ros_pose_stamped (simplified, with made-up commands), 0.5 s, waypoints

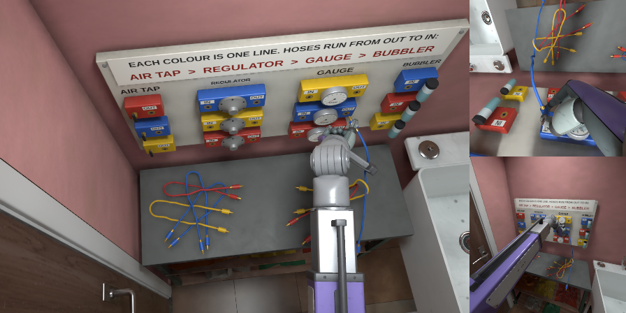R 729 -279 350, 68 -73 -11, 2 17 -98, 0, tips 14 42 121, 15 67 123, 7 33 70, -8 28 64, -16 31 56. Base. Camera 327 128 1277, 38 -9 -92, -24 -97 0
pose: {position: {x: 0.7288, y: -0.2793, z: 0.3496}, orientation: {x: -0.227, y: 0.711, z: -0.602, w: 0.284}}
gripper: {position: 0.0000}
thumb: {thumb_x: 0.0141, thumb_y: 0.0424, thumb_z: 0.1211}
index: {index_x: 0.0155, index_y: 0.0667, index_z: 0.1228}
middle: {middle_x: 0.0066, middle_y: 0.0329, middle_z: 0.0703}
ring: {ring_x: -0.0079, ring_y: 0.0283, ring_z: 0.0641}
little: {little_x: -0.0165, little_y: 0.0315, little_z: 0.0557}
base: {forward: 0.0000, left: 0.0000, turn_left: 0.000}

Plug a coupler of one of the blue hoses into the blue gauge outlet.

pose: {position: {x: 0.7091, y: -0.2800, z: 0.3994}, orientation: {x: -0.237, y: 0.706, z: -0.606, w: 0.280}}
thumb: {thumb_x: 0.0143, thumb_y: 0.0566, thumb_z: 0.1150}
index: {index_x: 0.0184, index_y: 0.0480, index_z: 0.1188}
middle: {middle_x: 0.0066, middle_y: 0.0329, middle_z: 0.0698}
ring: {ring_x: -0.0082, ring_y: 0.0283, ring_z: 0.0633}
little: {little_x: -0.0164, little_y: 0.0315, little_z: 0.0563}
base: {forward: -0.0001, left: 0.0001, turn_left: 0.000}
